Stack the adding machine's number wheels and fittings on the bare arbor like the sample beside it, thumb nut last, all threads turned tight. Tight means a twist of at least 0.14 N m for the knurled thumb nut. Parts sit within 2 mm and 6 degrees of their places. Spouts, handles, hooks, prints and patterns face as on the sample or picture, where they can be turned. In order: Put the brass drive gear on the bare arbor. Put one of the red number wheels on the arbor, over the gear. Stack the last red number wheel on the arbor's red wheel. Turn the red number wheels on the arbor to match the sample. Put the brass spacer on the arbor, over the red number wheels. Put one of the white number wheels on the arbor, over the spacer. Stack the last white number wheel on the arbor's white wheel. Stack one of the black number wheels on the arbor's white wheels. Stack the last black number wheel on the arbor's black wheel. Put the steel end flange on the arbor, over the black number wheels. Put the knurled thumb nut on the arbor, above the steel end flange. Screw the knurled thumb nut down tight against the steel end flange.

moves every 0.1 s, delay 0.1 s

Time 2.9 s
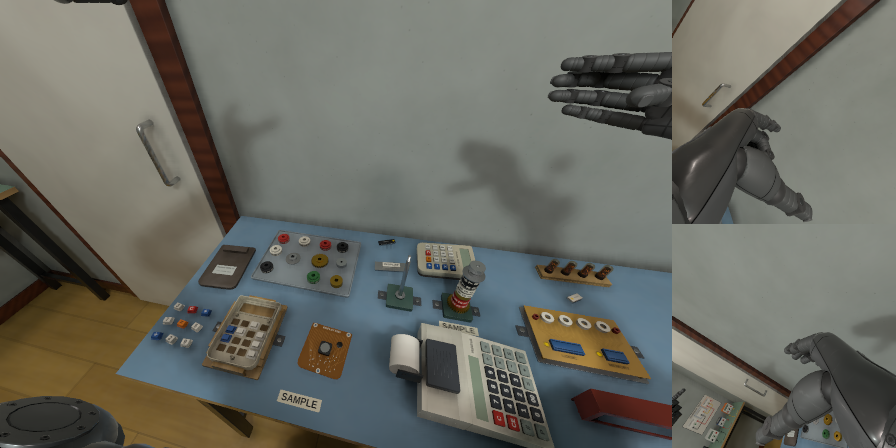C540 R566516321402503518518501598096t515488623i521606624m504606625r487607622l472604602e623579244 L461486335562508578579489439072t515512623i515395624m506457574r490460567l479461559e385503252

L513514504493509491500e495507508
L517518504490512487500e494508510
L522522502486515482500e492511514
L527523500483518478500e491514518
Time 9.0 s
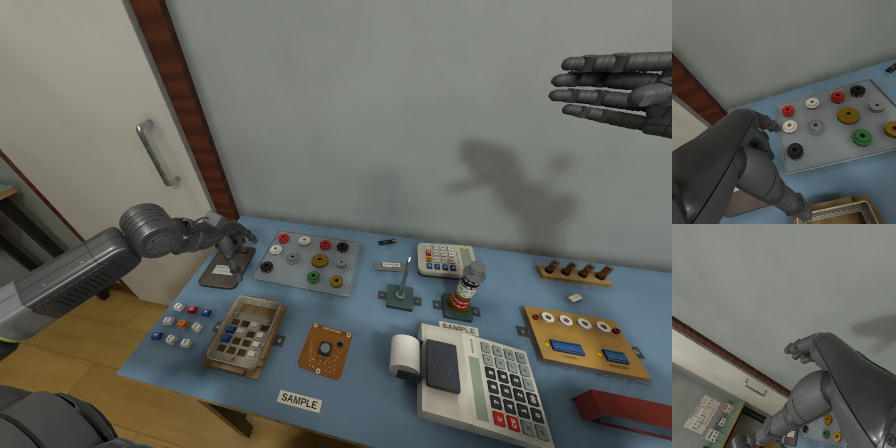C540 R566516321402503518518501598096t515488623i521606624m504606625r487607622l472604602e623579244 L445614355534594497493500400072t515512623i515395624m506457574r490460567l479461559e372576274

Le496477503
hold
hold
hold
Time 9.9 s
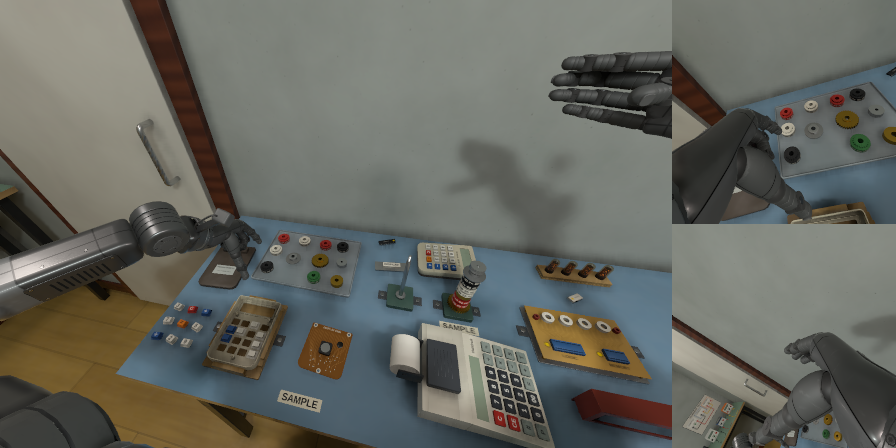C540 R566516321402503518518501598096t515488623i521606624m504606625r487607622l472604602e623579244 L453614358535594500500500400058t515506625i515409625m506457574r490460567l479461559e374557286

L540509519500489499500i500507491
L541514518500489498500i500504493
L539520517501488498500t500498496i500504493e552475553
L536525515501488498500t500494491e558481549
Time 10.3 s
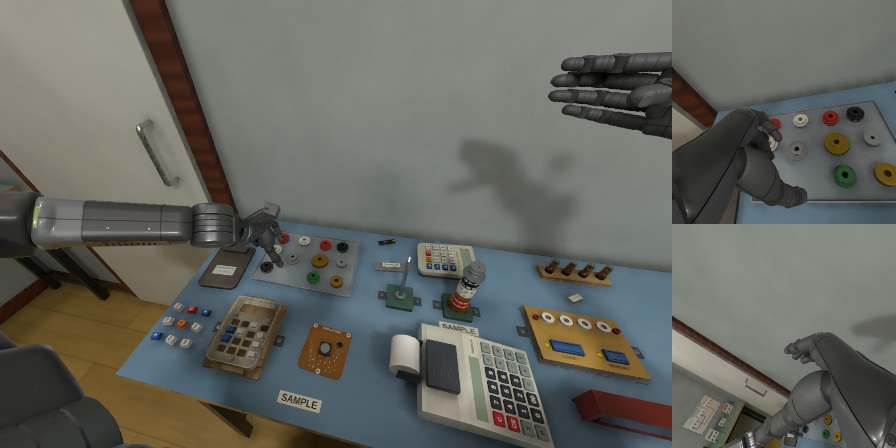C540 R566516321402503518518501598096t515488623i521606624m504606625r487607622l472604602e623579244 L467620365536593504513500401044t515496625i515417615m506457574r490460567l479461559e392539310

L532527513501489499500t500494490e558489542
L528527512501490499500t499496492e549502533
L522523509501492499500t500497495e536509523
L515516506501495499500t500495501i501505499m500500499r500500499e526508515
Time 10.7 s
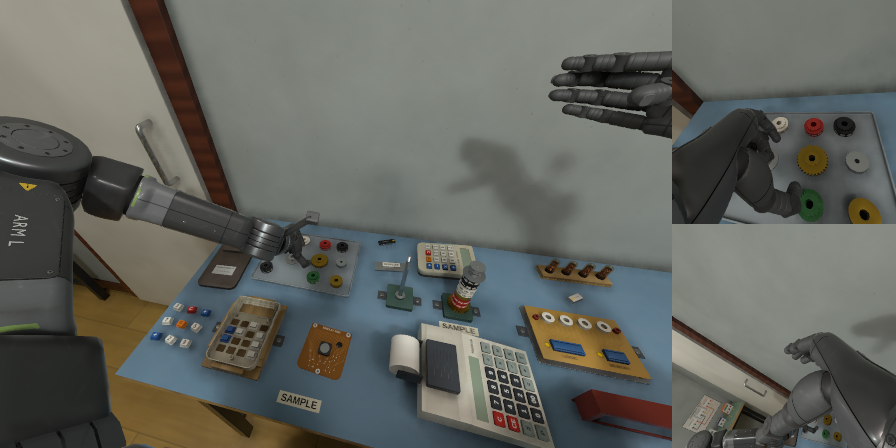C540 R566516321402503518518501598096t515488623i521606624m504606625r487607622l472604602e622579244 L480631371536593510528500404036t515489614i515420612m506457574r490460567l479461559e413538324

L507507503500497499500t500500499i500500499m500499500e517503508
Lt500498500i500501500
Lt500494498i500504499m500500498r500499498l500500498
Lt500500497i500498501m500501500r500499500l500500501
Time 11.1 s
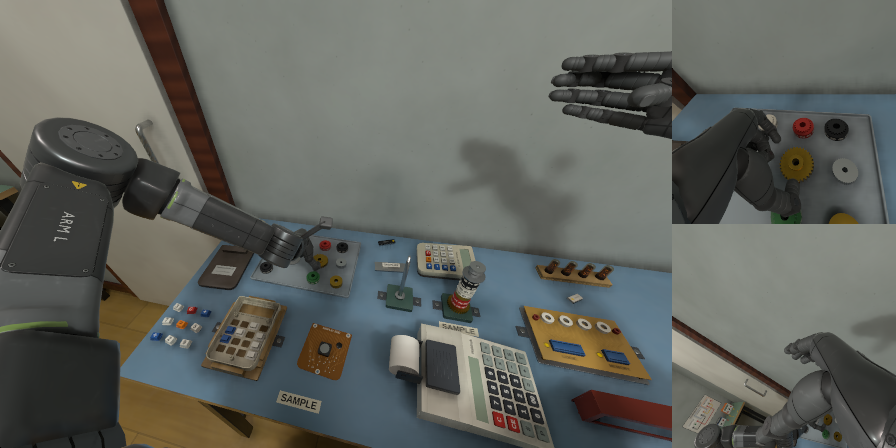C540 R566516321402503518518501598096t515488623i521606624m504606625r487607622l472604602e622579243 L483635372536592512531500405033t515486613i515421611m506456574r490460566l479461559e417539326

Lm500500501r500500501l500500501
Lm500500501
L499499499
hold
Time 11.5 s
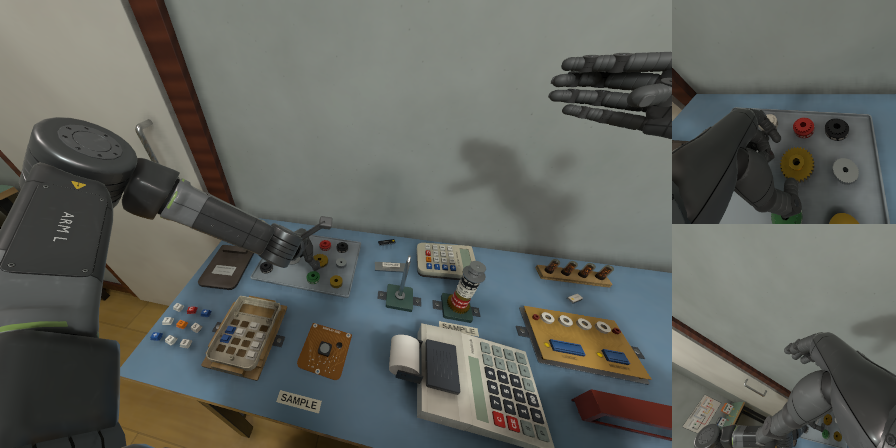C540 R566516321402503518518501598096t515488623i521606624m504606625r487607622l472604602e622579243 L483635372536592512531500405034t515487610i515419612m506456574r490460566l479461560e417539326

hold
L499499499
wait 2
L499488497
L498477494
L494470483
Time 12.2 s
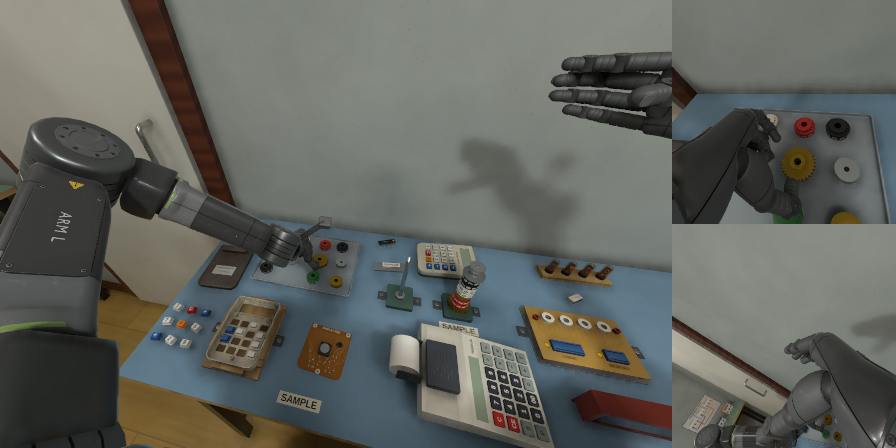C540 R566516321402503518518501598096t515488623i521606624m504606625r487607622l472604602e622579243 L483632372536592512531500405034t515487610i515419612m506456574r490460566l479461560e415536324

L490469472
L487471467
L487474466
L490480472
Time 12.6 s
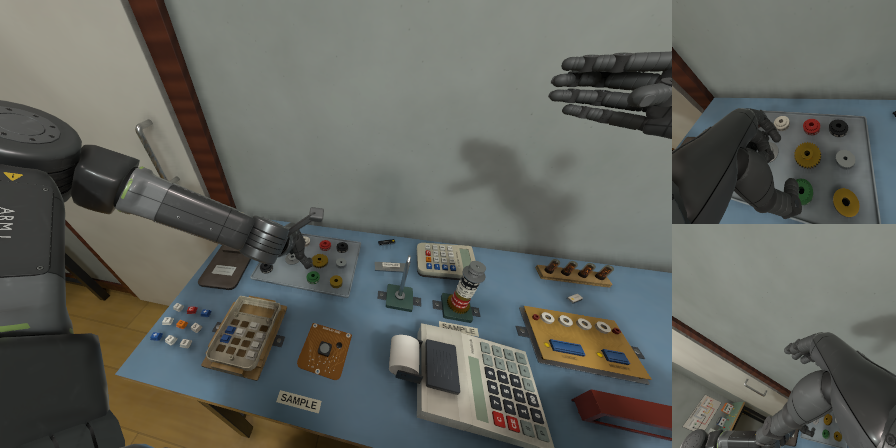C540 R566516321402503518518501598096t515488623i521606624m504606625r487607622l472604602e623579244 L478619359536592512531500405034t515487610i515419612m506456574r490460566l479461560e404530316

L492485480
L496492490
L499497496
hold
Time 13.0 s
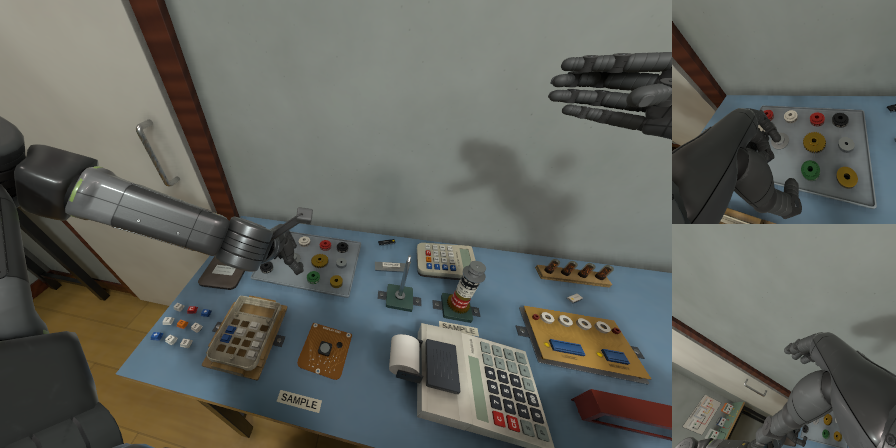C540 R566516321402503518518501598096t515488623i521606624m504606625r487607622l472604602e623579244 L476615354536592512531500405034t515487610i515419612m506456574r490460566l479461560e400529313

hold
hold
L498498500501500500500e501496499
L493496503502499501500e498497497
L486494507502497501500
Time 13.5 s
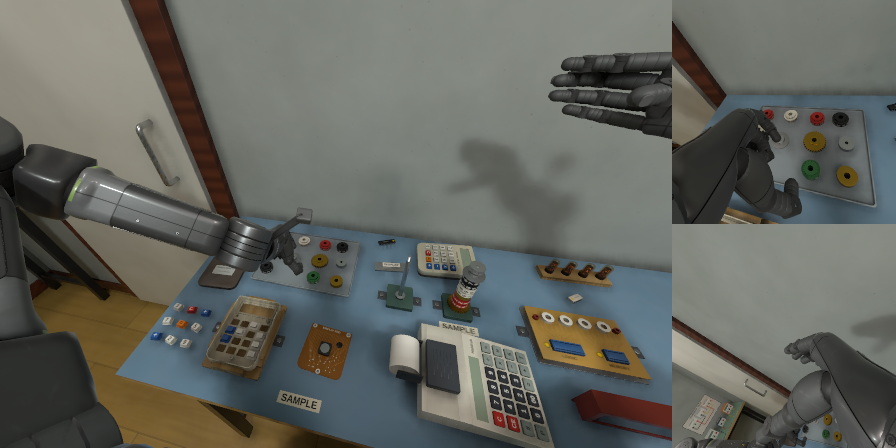C540 R566516321402503518518501598096t515488623i521606624m504606625r487607622l472604602e623579244 L475614354536592513531501405034t515487610i515419612m506456574r490460566l479461560e400528312

L478492510503495501500
L471490511504493502500
L465489512504492502500
L461489512504490502500e476508478
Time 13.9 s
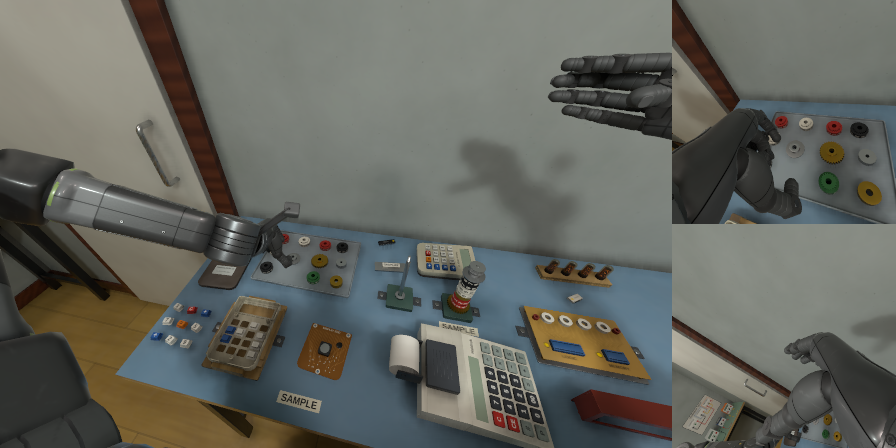C540 R566516321402503518518501598096t515488623i521606624m504606625r487607622l472604602e623579244 L463611360532592521540506409034t515487610i515419612m506456574r490460566l479461560e392531306

L458491511504489502500e476511477
L457493508504489502500e475518475
L458497505502490501500e474525473
L463502502501490499500e475532473
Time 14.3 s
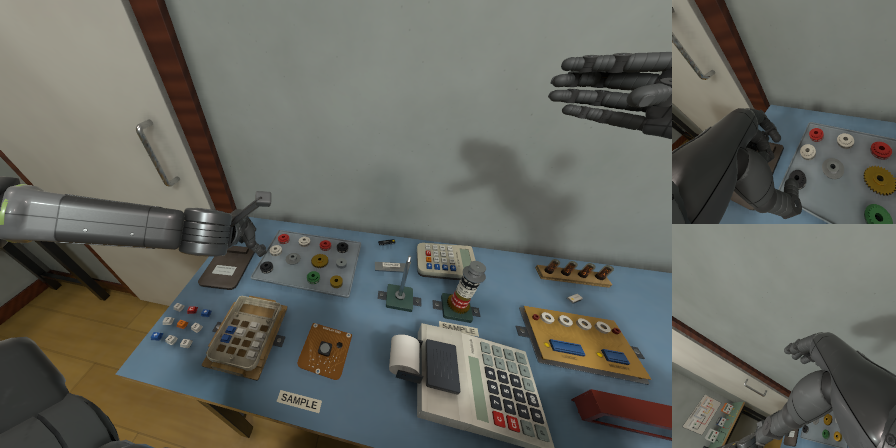C540 R566516321402503518518501598096t515488623i521606624m504606625r487607622l472604602e623579244 L445608364527592529554511416034t515487610i515419612m506456574r490460566l479461560e380538295

L470507499500491498500
L479513497498493498500e485544481
L490517496497495497500e491547485
L501519495497498497500e497549490
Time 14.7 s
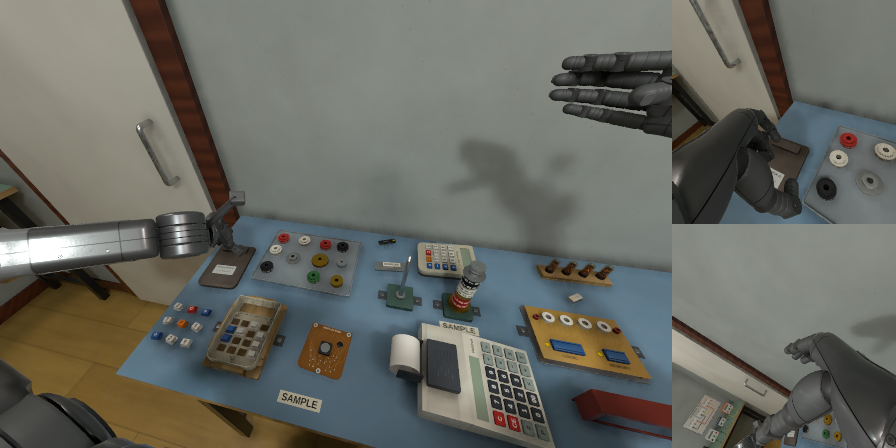C540 R566516321402503518518501598096t515488623i521606624m504606625r487607622l472604602e623579244 L436612364527591530562508422034t515487610i515419612m506456574r490460566l479461560e374556287

L512518496496500497500e503550497
L523515499496503497500e510549504
L531514500496506497500e515547508
L537510501497508498500e519541513
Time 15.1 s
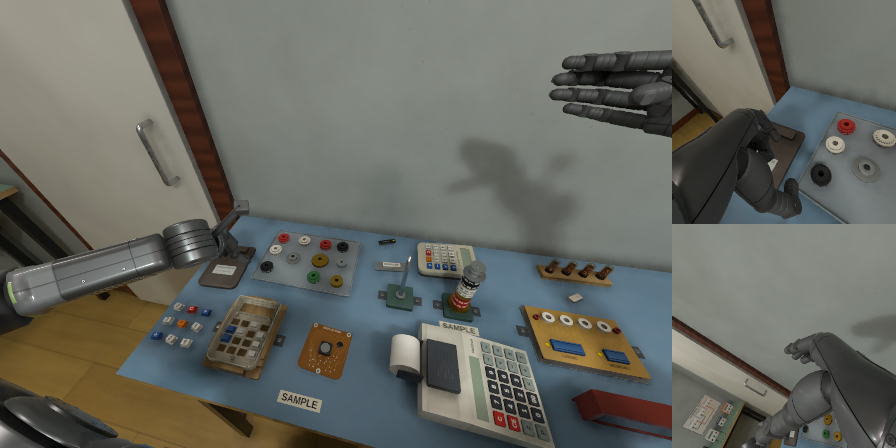C540 R566516321402503518518501598096t515488623i521606624m504606625r487607622l472604602e623579244 L442620363532592524560500420034t515487610i515419612m506456574r490460566l479461560e378577287

L540505502498509499500e522535517
L543501502499510499500e524529519
L542497502500510500500e524523519
L540494501501510500500e524518519
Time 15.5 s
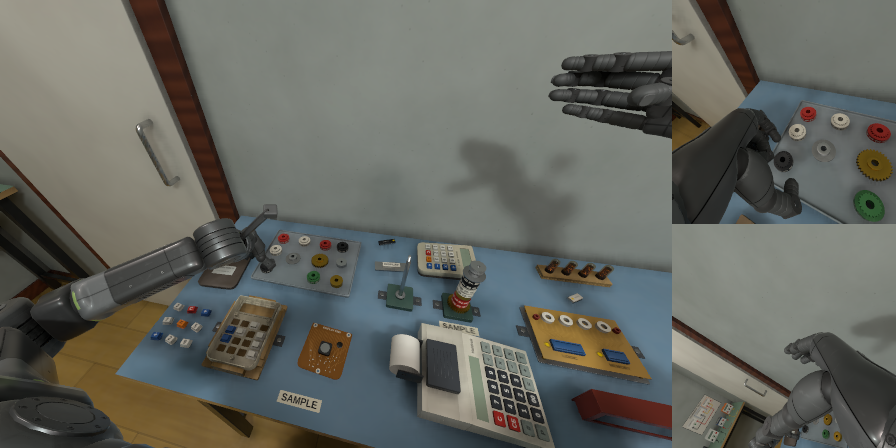C540 R566516321402503518518501598096t515488623i521606624m504606625r487607622l472604602e623579244 L459623363536592517549497413034t515487610i515419612m506456574r490460566l479461560e388590295

L536493500501510501500e522514518
L532493499501509501500e520510517
L527492499501508501500e518507514
L521493499501506501500e514504511
